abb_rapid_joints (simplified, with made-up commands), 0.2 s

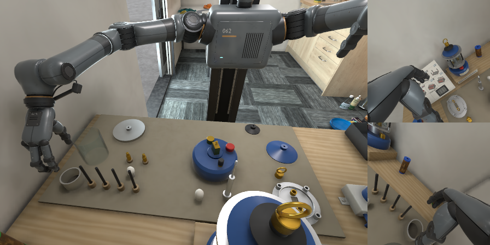R joints 52 80 -47 65 97 -55 -12, 654 -565 159, 0 1 -100, 99 10 0, 82, tips 16 -2 124, 28 96 125, 6 96 125, -13 40 67. L joints 99 62 -57 80 -100 90 -141, 610 119 420, 0 0 -100, -100 0 0, 96, tips 17 13 122, 29 -106 123, 6 -107 125, -18 -107 121. Torso joints 651. Base. Camera 952 -176 562, -75 -7 -66, -8 100 -2
T_ROB_R: MoveAbsJ [52.2,80.1,-47.0,65.1,96.5,-55.5,-11.8], v10, fine, tool0;
T_ROB_R: g_MoveTo 81.5;
T_ROB_R: Set_thumb [16.3,-2.2,123.8];
T_ROB_R: Set_index [28.1,95.9,124.6];
T_ROB_R: Set_middle [5.6,95.8,124.8];
T_ROB_R: Set_ring [-13.1,39.9,66.6];
T_ROB_L: MoveAbsJ [99.1,61.6,-57.3,79.7,-100.2,90.3,-140.7], v10, fine, tool0;
T_ROB_L: g_MoveTo 96.0;
T_ROB_L: Set_thumb [16.9,12.6,122.0];
T_ROB_L: Set_index [29.1,-106.0,123.5];
T_ROB_L: Set_middle [5.6,-106.9,124.6];
T_ROB_L: Set_ring [-18.0,-107.0,121.0];
Set_torso [651.1];
Set_base [0.0,0.0,0.0];

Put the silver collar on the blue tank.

T_ROB_R: MoveAbsJ [51.8,76.8,-49.4,60.0,95.5,-51.4,-11.9], v300, fine, tool0;
T_ROB_R: Set_thumb [16.5,-2.1,123.9];
T_ROB_R: Set_index [28.4,96.1,124.5];
T_ROB_R: Set_ring [-13.1,40.4,67.2];
T_ROB_L: MoveAbsJ [99.2,61.7,-57.3,79.6,-100.1,90.5,-140.8], v30, fine, tool0;
Set_torso [650.0];
